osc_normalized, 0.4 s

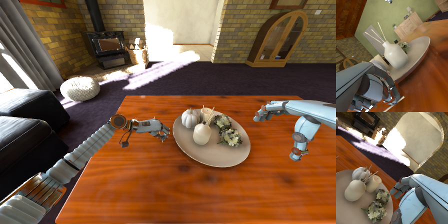R 518 -300 283, 0 0 -100, 100 0 0, 108, tips 16 23 126, 25 155 127, 7 155 127, -11 156 122, -28 156 103. L 702 35 33, 5 -17 -98, -30 94 -18, 0, tips 15 -88 123, 25 -93 126, 6 -94 126, -10 -65 58, -22 -62 51. Camera 311 0 526, 78 0 -63, 0 -100 0

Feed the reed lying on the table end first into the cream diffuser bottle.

[0.000, 0.000, 0.000, 0.000, 0.000, 0.000, -1.00, 0.000, 0.000, 0.000, 0.000, 0.000, 0.000, 0.000, 0.000, 0.000, 0.000, 0.000, 0.000, 0.000, 0.000, 0.000, -0.002, 0.000, 0.003, -0.005, 0.006, 0.000, 1.00, 0.000, 0.000, 0.000, 0.000, 0.000, 0.000, 0.000, 0.000, 0.000, 0.000, 0.000, 0.000, 0.000, 0.000, 0.000]
